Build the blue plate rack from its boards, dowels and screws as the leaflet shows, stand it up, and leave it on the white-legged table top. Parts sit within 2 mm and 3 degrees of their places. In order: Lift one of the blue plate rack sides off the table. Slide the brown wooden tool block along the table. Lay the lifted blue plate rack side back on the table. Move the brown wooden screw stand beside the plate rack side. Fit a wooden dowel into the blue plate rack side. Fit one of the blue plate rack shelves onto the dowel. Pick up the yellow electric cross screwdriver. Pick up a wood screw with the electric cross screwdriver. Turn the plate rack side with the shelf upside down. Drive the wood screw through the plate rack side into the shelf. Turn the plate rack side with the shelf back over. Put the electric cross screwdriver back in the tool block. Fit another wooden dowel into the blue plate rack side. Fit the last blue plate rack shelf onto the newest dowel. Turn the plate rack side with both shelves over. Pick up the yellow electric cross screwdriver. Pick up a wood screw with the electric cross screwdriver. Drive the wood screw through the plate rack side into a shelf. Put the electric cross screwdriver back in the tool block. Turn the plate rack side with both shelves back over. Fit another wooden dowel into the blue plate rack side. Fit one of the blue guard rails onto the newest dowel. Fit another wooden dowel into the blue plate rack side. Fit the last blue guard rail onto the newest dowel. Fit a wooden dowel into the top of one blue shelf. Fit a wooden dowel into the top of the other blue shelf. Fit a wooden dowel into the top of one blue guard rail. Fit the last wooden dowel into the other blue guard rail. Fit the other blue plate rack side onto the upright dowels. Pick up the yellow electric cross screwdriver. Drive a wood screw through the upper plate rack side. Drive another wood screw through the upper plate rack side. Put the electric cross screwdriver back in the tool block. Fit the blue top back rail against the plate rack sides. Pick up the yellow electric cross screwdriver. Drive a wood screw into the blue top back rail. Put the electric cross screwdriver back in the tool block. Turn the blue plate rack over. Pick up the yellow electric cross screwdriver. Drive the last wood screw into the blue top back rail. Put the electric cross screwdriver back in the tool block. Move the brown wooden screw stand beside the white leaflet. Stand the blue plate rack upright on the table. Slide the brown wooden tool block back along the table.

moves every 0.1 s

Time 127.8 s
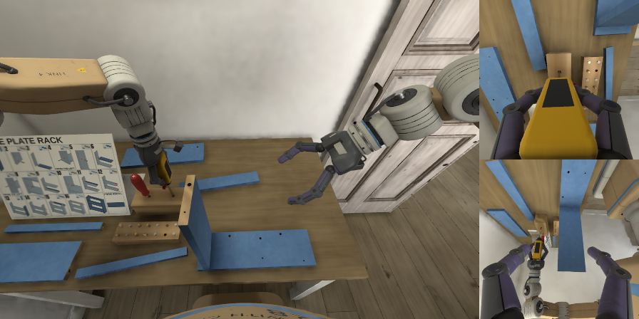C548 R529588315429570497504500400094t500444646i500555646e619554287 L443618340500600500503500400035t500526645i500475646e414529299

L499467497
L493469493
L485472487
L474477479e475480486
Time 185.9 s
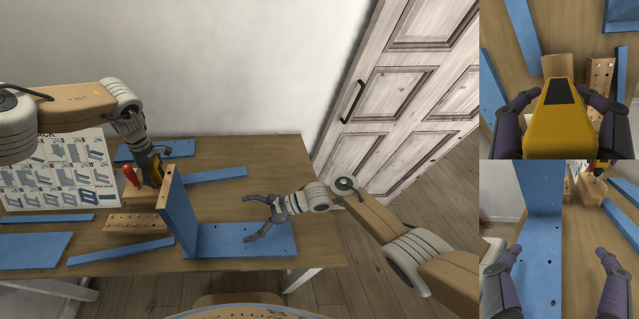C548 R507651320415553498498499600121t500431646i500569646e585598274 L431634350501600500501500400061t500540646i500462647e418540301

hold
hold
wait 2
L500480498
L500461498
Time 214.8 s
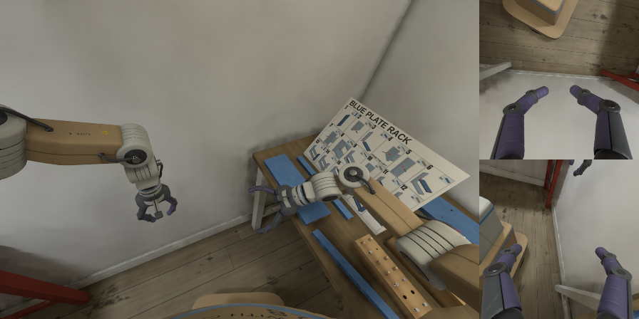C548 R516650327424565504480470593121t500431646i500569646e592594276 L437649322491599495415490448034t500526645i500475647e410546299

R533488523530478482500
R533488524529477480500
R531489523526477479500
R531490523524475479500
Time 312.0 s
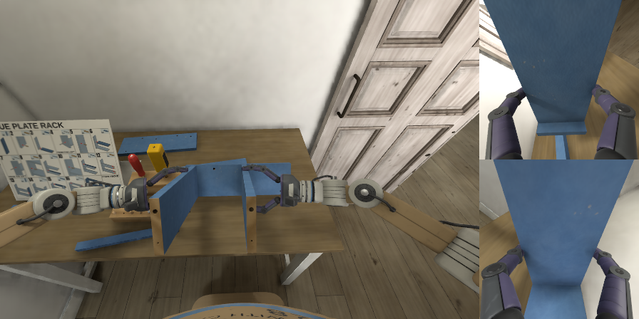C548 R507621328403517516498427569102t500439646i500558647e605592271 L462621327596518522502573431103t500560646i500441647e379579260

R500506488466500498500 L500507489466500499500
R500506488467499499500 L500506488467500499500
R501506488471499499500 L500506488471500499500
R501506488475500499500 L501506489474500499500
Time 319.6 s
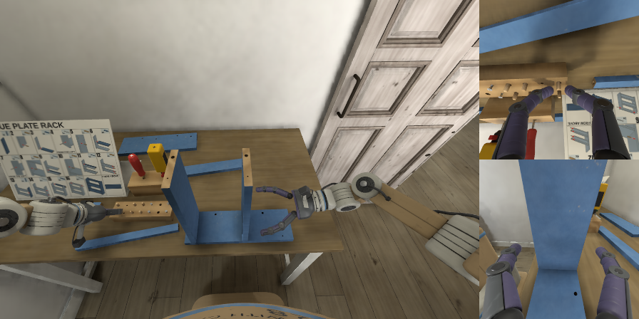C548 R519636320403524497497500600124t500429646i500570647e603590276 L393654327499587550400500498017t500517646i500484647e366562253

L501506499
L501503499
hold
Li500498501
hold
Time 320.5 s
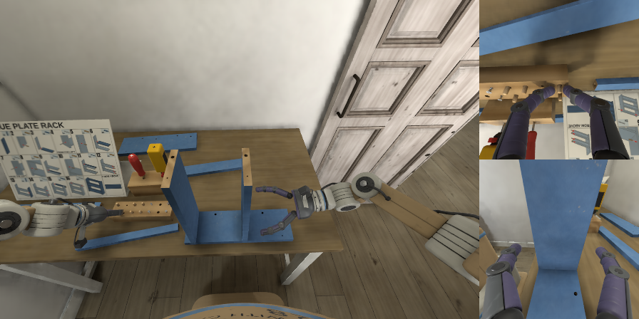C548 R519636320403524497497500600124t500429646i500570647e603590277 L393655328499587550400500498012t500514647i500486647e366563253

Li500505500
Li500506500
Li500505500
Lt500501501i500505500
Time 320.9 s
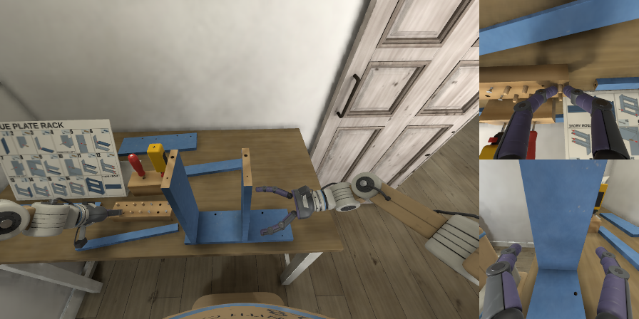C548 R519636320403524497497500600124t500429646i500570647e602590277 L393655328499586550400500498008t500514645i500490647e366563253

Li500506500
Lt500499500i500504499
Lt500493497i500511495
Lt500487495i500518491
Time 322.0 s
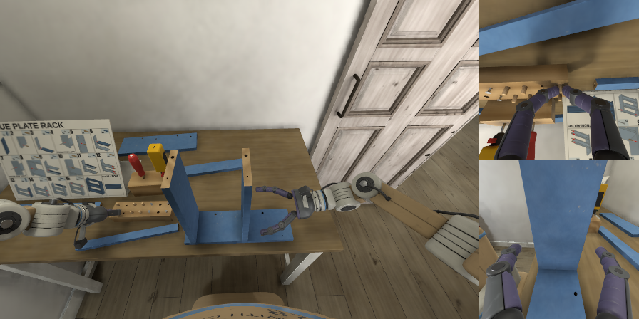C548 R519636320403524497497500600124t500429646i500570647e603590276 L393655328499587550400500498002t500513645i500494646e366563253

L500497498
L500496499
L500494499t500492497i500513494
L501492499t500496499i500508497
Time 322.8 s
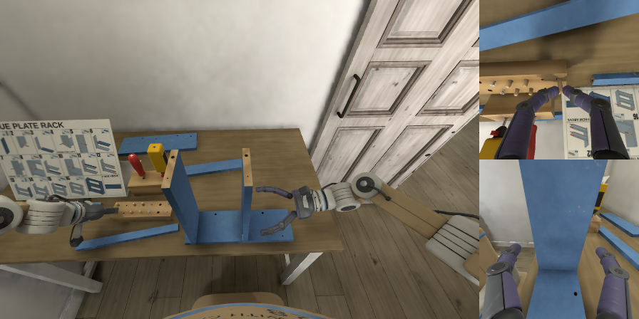C548 R519636320403524497497500600124t500429646i500570647e603590276 L393650327499587550400500498003t500513646i500493646e365560252

L501493499
hold
hold
L501491499
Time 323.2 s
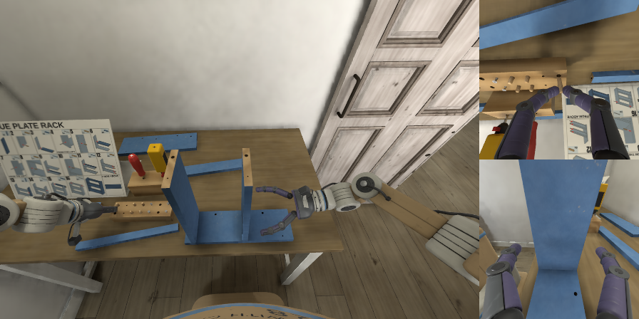C548 R519636320403524497497500600124t500429646i500570647e603590276 L393649327499587550400500497003t500513646i500493646e365560252

L500483500501501500500
L497475505502501501500
L494468511503502502500
L490458517505503503500
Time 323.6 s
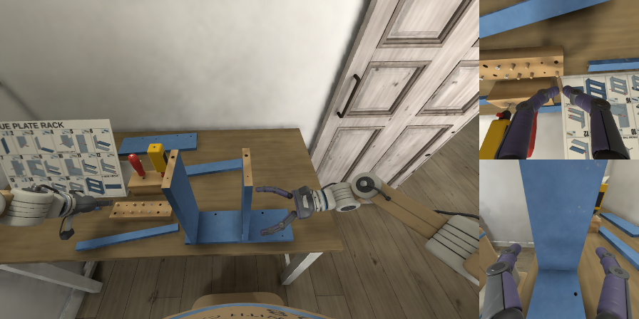C548 R519636320403524497497500600124t500429646i500570647e603590276 L391639330498585552400499499003t500513646i500493646e364555251

L488451520506504504500
L486448521506503504500
L487447521506503504500t500494498i500509496
L487449521506503504500i500508496
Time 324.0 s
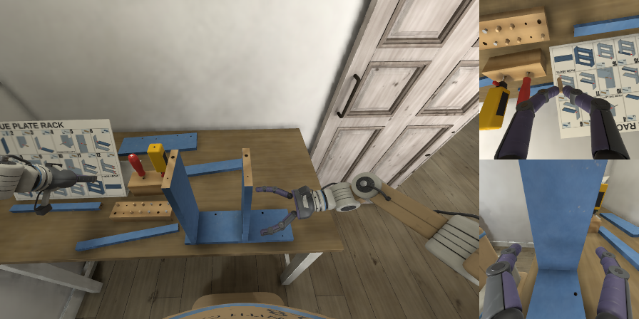C548 R519636320403524497497500600124t500429646i500570647e603590276 L385618339497580560400493504003t500513646i500493646e362549249

L488450520506503504500
L489455518505503504500
L492465514504502503500
L496478508503501502500
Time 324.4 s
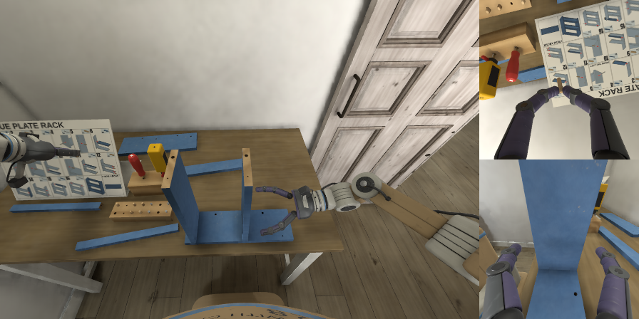C548 R519636320403524497497500600124t500429646i500570647e603590276 L380599348495575566401487508003t500513646i500493646e362545251

hold
hold
hold
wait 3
L502499498
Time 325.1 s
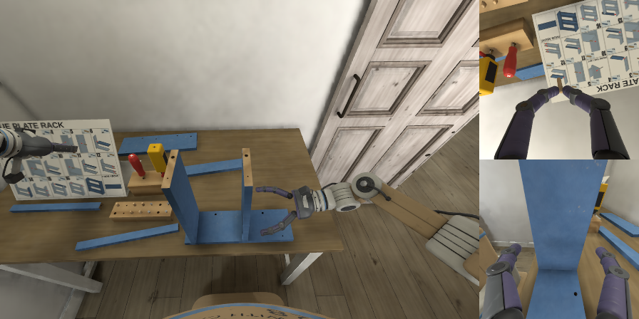C548 R519636320403524497497500600124t500429646i500570647e603590276 L380598348495574567401486508003t500513646i500493646e362545251

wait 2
L501498499
hold
B501501494
B502501482
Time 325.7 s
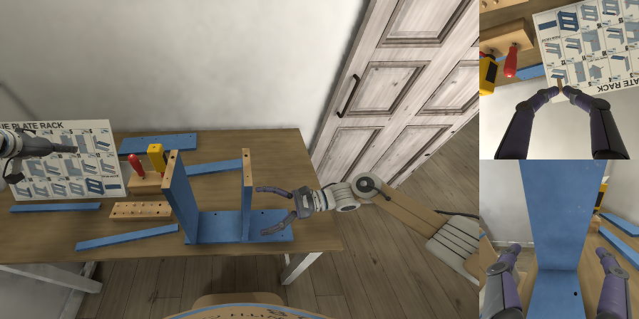C548 R519636320403524497497500600124t500429646i500570647e603590276 L380598348495574567401486508003t500513646i500493646e362545251

B503501469
B505501457
B507502445
B508502436
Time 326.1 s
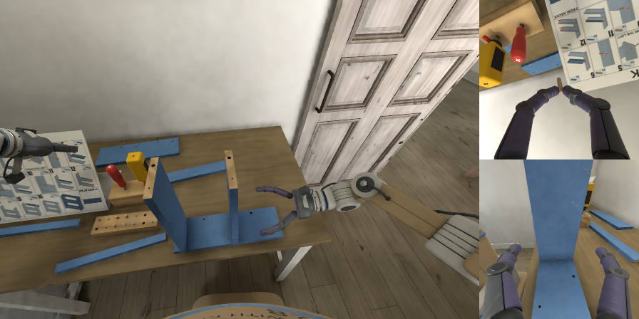C548 R519636320403524497497500600124t500429646i500570647e603590277 L380598348495574567401486508003t500513646i500493646e362545251

B508502431
B509502426
B509502425
B509502425
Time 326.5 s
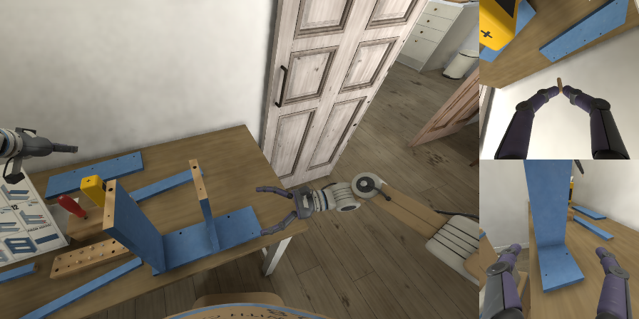C548 R519636320403524497497500600124t500429646i500570647e604590274 L380598348495574567401486508003t500513646i500493646e363545255

B509502427
B508502433
B507502441
B506502452
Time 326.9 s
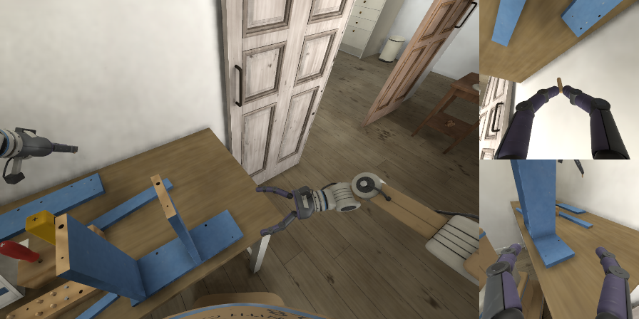C548 R519636320403524497497500600124t500429646i500570647e603590276 L380598348495574567401486508003t500513646i500493646e362545251

B505501462
B503500475
B501500488
hold
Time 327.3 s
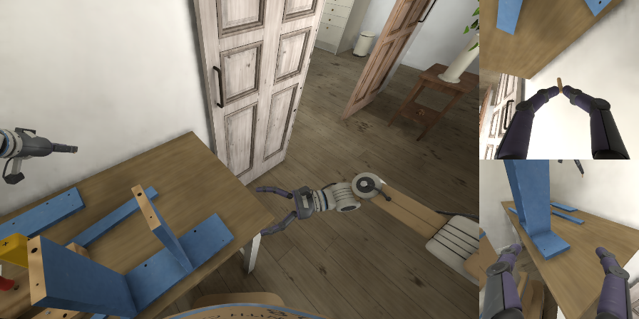C548 R519636320403524497497500600124t500429646i500570647e603590276 L380598348495574567401486508003t500513646i500493646e362545250

hold
hold
hold
hold
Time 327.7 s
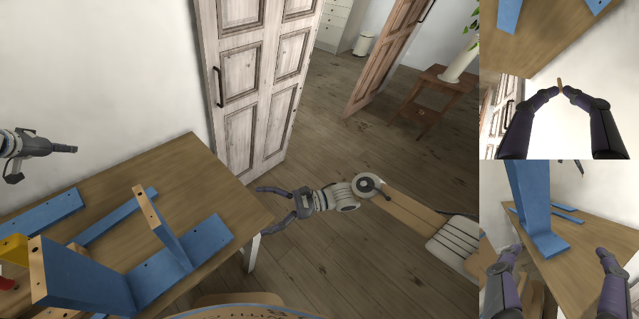C548 R519636320403524497497500600124t500429646i500570647e603590276 L380598348495574567401486508003t500513646i500493646e362545251

hold
L507504492495508506500
L514512484490516512500
L519517479486523516500
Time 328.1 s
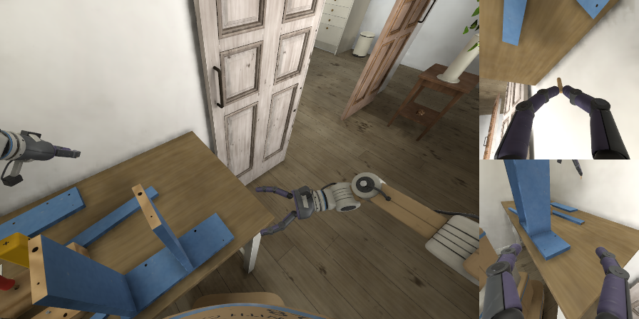C548 R519636320403524497497500600124t500429646i500570647e603590276 L383601345496578562404479520003t500513646i500493646e363545253

L522520476484528518500t500493497
L523522474483532518500
L524523474482533516500t500492496i500511495e508497521
L524523474482534513500t500491496i500513494e509491522
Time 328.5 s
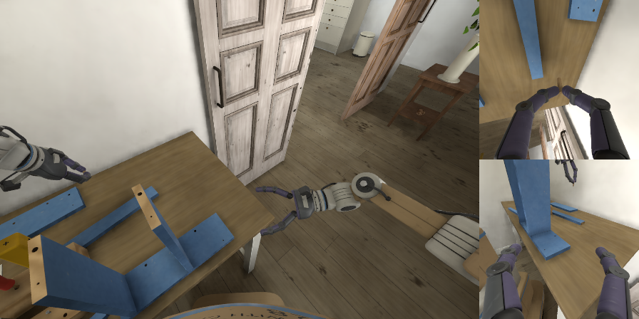C548 R519636320403524497497500600124t500429646i500570647e603590276 L392611334498590543432468565003t500513645i500493646e365545260

L524522474483535512500t500490496i500515493e511487524
L524523474483536509500t500489495i500517492e512485524
L523522474484535507500t500488494i500519490e514487525
L522522474484536505500e516494526
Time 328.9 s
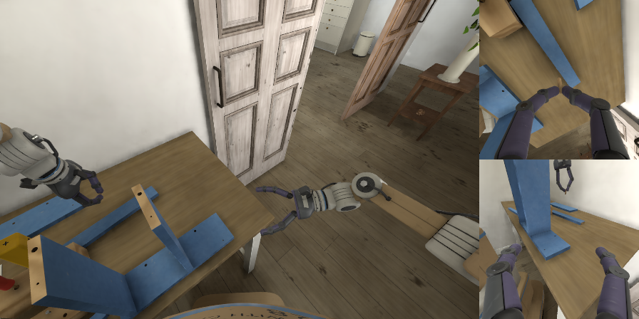C548 R519636320403524497497500600124t500429646i500570647e603590276 L401621324500598522474479594002t500512645i500493646e370539269

L522522474484536503500e518498526
L523523474484537500500t500490496i500516493e519501526
L523523475485536498500t500489495i500518491
L522523474485537496500t500488495i500519491
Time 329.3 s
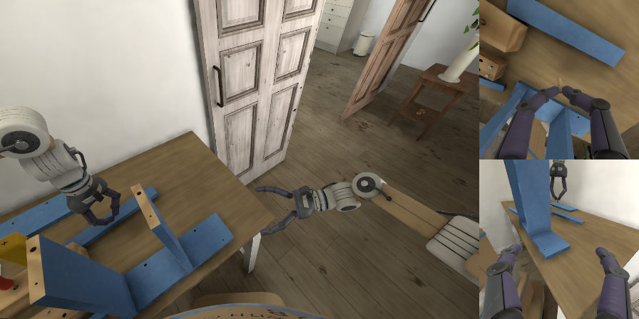C548 R519635320403524497497500600124t500429646i500570647e603590276 L412632311503600495535504594002t500512645i500493646e378539279

L523523474485537494500t500490496i500516492
L523524474486537491500t500494498i500510496
L523524474486536489500t500495498i500508497
L523523475486534487500i500509496
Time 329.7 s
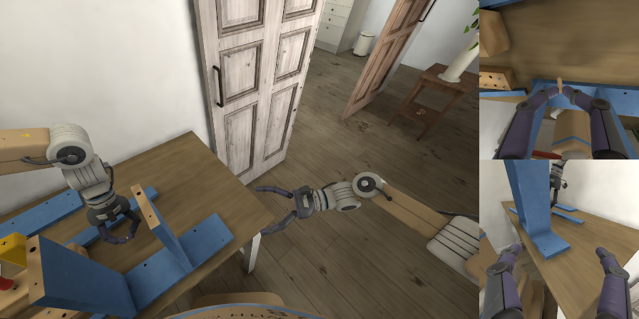C548 R519635320403524497497500600124t500429646i500570647e603590276 L421643300505596471580514559003t500513645i500493647e387546287

L523524474486534485500t500493497i500511495
L519520478489529486500t500491496i500514493
L515516482492523487500t500490496i500515493
L508508489495512492500t500489495i500517491
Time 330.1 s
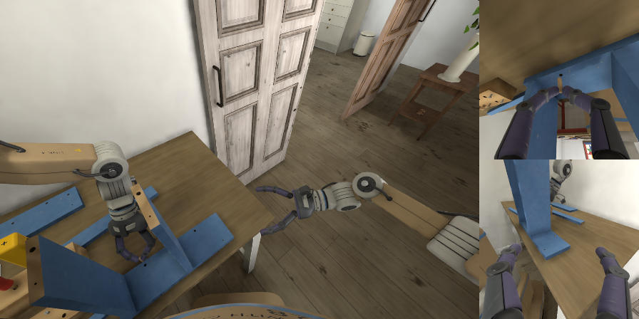C548 R519635320403524497497500600124t500429646i500570647e603590275 L430652290507587452598502517003t500512645i500493646e399554293

Lt500490496i500515493
Lt500495498i500509496
L500499499501500500500i500508497
hold
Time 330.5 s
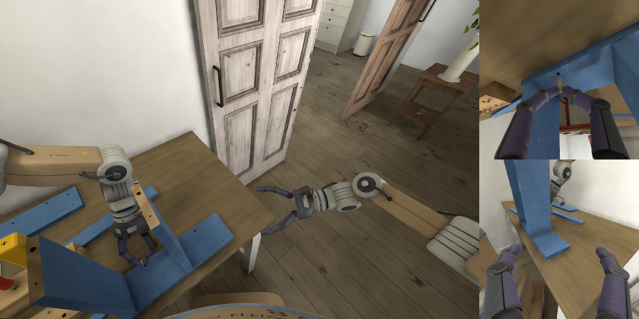C548 R519635320403524497497500600124t500429646i500570647e603590276 L430653289507587450599500514003t500513645i500493647e400555293

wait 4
L499499499
hold
hold
L500498499
hold
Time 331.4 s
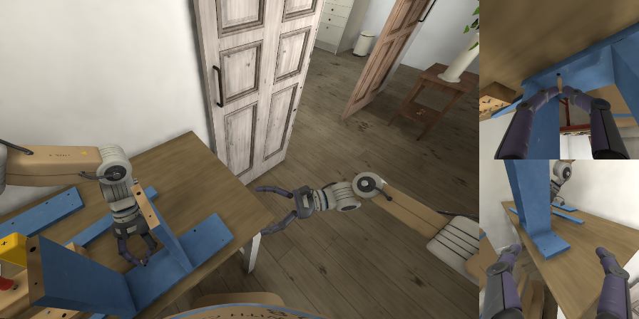C548 R519635320403524497497500600124t500429646i500570647e603590276 L430653289507587451599500514003t500513645i500493647e399555293

L499501498500500499500
L497504497501500497500
L497505497501500496500
L499504498
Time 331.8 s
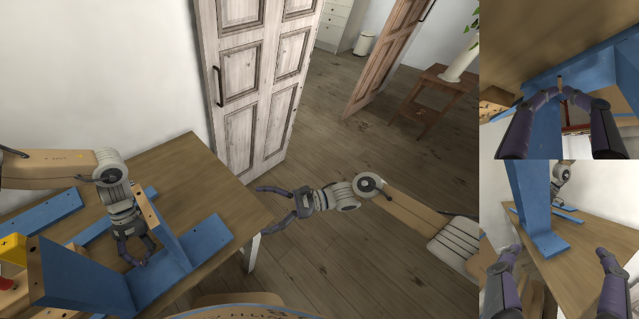C548 R519635320403524497497500600124t500429646i500570647e603590276 L429655289510587451599496514003t500513645i500493647e398556292

L500503499
L500502499
L500502499
L500502499501500500500
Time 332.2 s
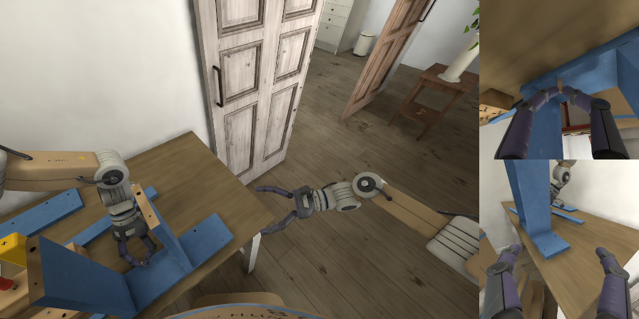C548 R519635320403524497497500600124t500429646i500570647e603590276 L429656289510587451599496514003t500513645i500493647e398557292

L500501499
Li500510495
Lt500493497i500512494
L500500499t500492497i500514493
Lt500490496i500516492
Lt500495498i500508497
L500499499t500501500i500500501
L500495499t500502500i500498500
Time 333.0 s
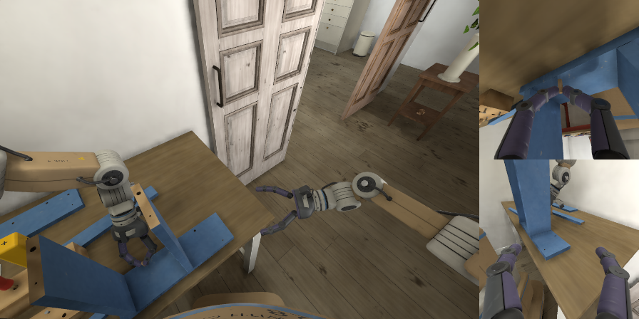C548 R519635320403524497497500600124t500429646i500570647e603590276 L429656289511587452599496514003t500513645i500493646e398557292

L500490499t500504500i500496500
L500487498t500511500i500486499
L500487498t500511501i500483500
L499489499499501501500t500507501i500487500
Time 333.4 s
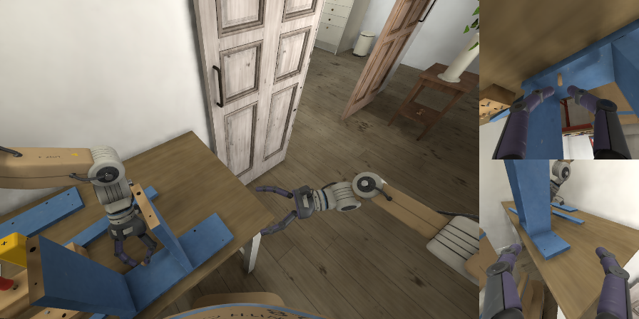C548 R519635320403524497497500600124t500429646i500570647e603590276 L429652289510587452599496514025t500523646i500481646e396554291

L495495499499501504500
L493498499499502506500
L493499499499502506500
L493500499499503506500
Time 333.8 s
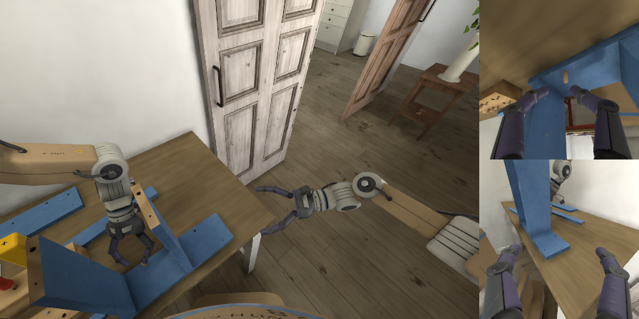C548 R519635320403524497497500600124t500429646i500570647e603590276 L427651289504587451599502512034t500526646i500475647e399553293

L492500499499503506500
L494500499499502504500
L498501499
L500503498500500501500
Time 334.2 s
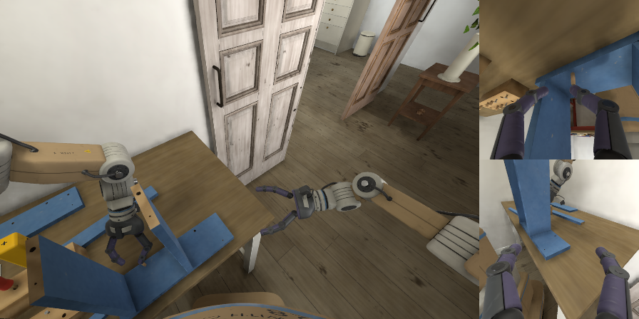C548 R519635320403524497497500600124t500429646i500570647e603590276 L424652289497586449599509509034t500526646i500475647e401554294

L500504498
L500506498
L499507498
L499508498
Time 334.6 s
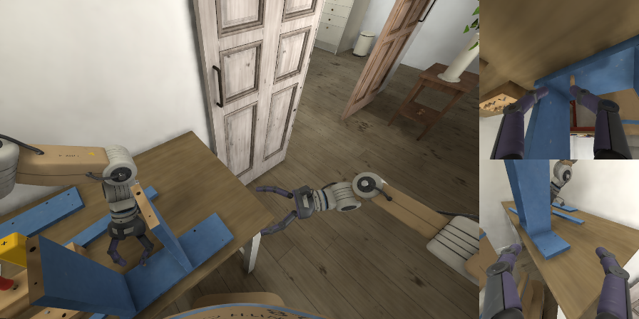C548 R519635320403524497497500600124t500429646i500570647e603590276 L424654289497586449599509509033t500525646i500475647e402555295

L498510498
L498509499
L497507499t500503501
hold
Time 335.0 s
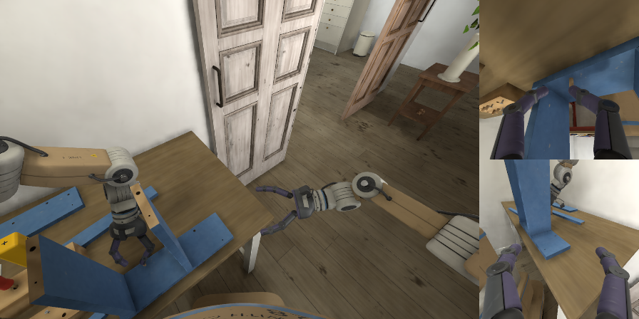C548 R519635320403524497497500600124t500429646i500570647e602590276 L424655289498586449599508509032t500523645i500475647e403556295

Lt500504502
hold
L497501498t500506502i500499500
L497494498t500506503
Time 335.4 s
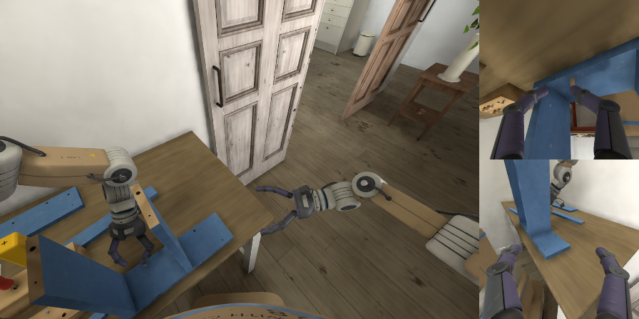C548 R519635320403524497497500600124t500429646i500570647e602590276 L424655289497586449599508509035t500526646i500475647e402556295

L499487498t500506502i500499500
L500481498t500503501e499486503
L498476502501498500500t500498499
L494470509503493497500t500497499
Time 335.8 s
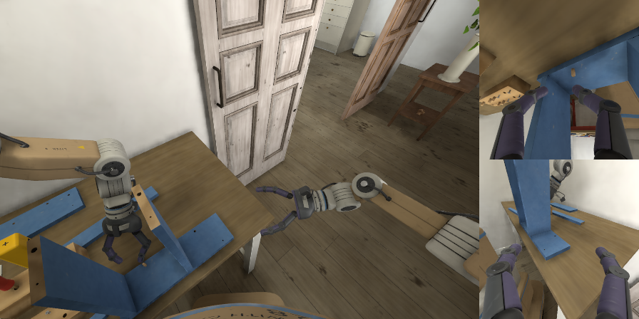C548 R519636320403524497497500600124t500429646i500570647e603590276 L423647290499587451599508512039t500529647i500474647e400551294

L490463515505489495500
L487455518506487495500e472465485
L487448519506486494500e474461482
L488445519506487493500
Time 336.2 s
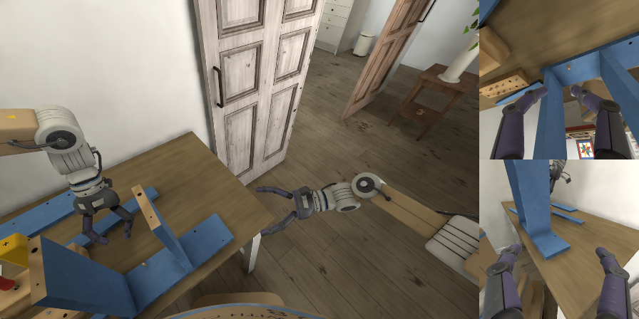C548 R519636320403524497497500600124t500429646i500570647e603590276 L419628298515591461595498531037t500528646i500474647e387537287

L488446518505487493500e483467481
L488446518504486493500e487468482
L488446519504486493500e491470483
L487448521504486492500e493476485
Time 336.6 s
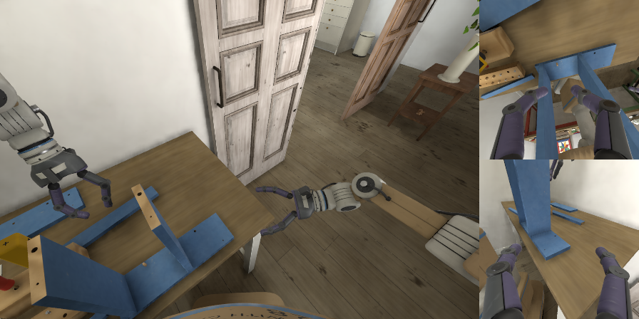C548 R519636320403524497497500600124t500429646i500570647e603590276 L414605307531591472586485549037t500528646i500474647e379523277

L485454524504483491500e495484488
L482460529505480488500
L482478528504481488500
L484499525503483489500
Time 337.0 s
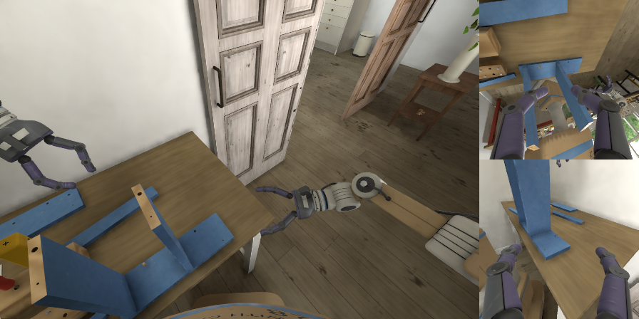C548 R519636320403524497497500600124t500429646i500570647e603590276 L407592320552585490566468568037t500528646i500474647e376519272

L489510517502488492500
L495506507
hold
hold
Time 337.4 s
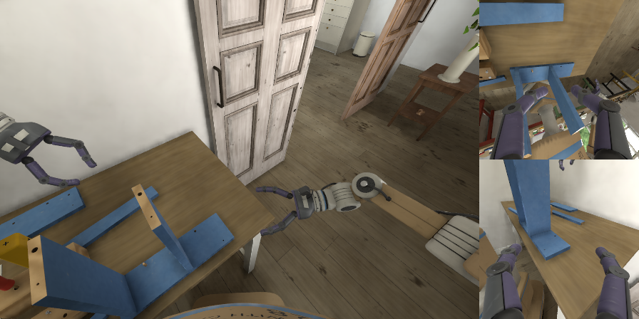C548 R519636320403524497497500600124t500429646i500570647e603590276 L405594323557582495559464573037t500528646i500474647e375523272

hold
hold
hold
L503499499
hold
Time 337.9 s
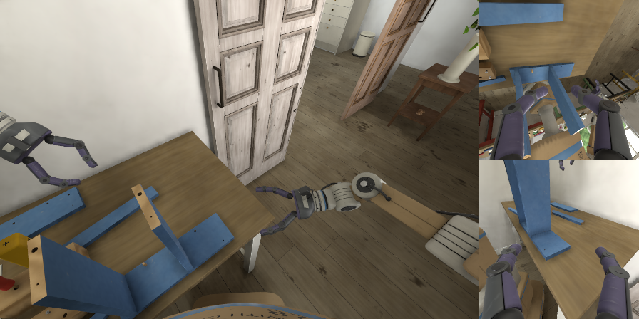C548 R519636320403524497497500600124t500429646i500570647e603590276 L405594324557582495559464573037t500528646i500474647e375523272

hold
hold
B499499503
B497497512
B494495525
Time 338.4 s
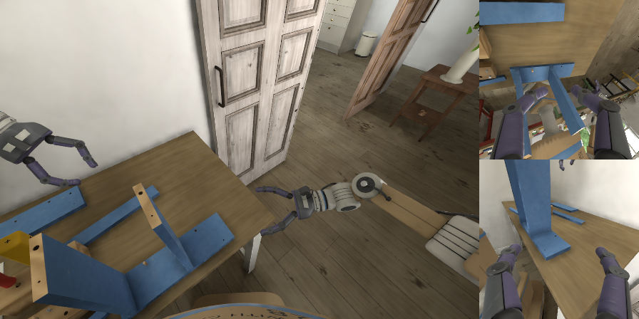C548 R519636320403524497497500600124t500429646i500570647e603590276 L405594324557582495559464573037t500528646i500474647e375523271

B491492537
B489489549
B487487559
B485485567
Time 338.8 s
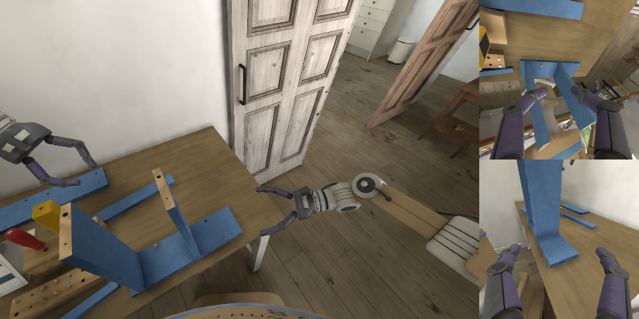C548 R519636320403524497497500600124t500429646i500570647e603590276 L405594323557582495559464573037t500528646i500474647e375523272

B483483572
B483483574
B483483574
B483483574
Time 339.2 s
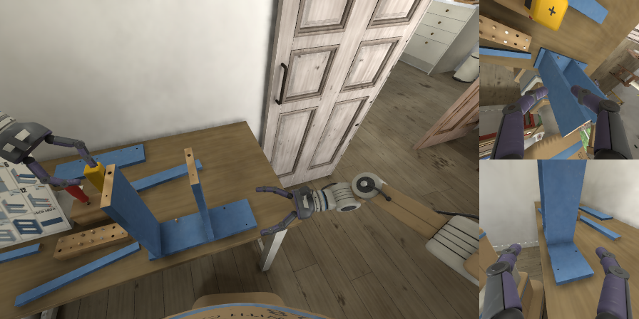C548 R519636320403524497497500600124t500429646i500570647e603590278 L405594324557582495559464573037t500528646i500474647e374523268

B484485568
B486486560
B488488551
B491491542
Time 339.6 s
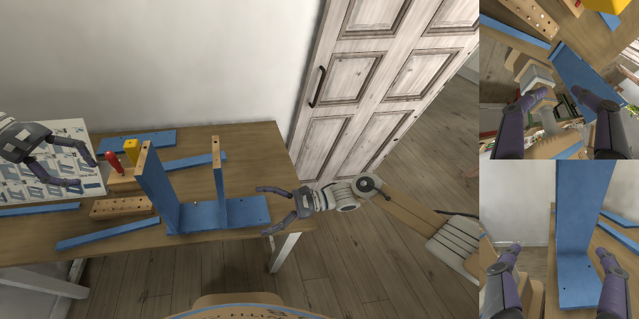C548 R519636320403524497497500600124t500429646i500570647e603590276 L405594324557582495559464573037t500528646i500474647e375523273

B494494529
B496497515
hold
hold
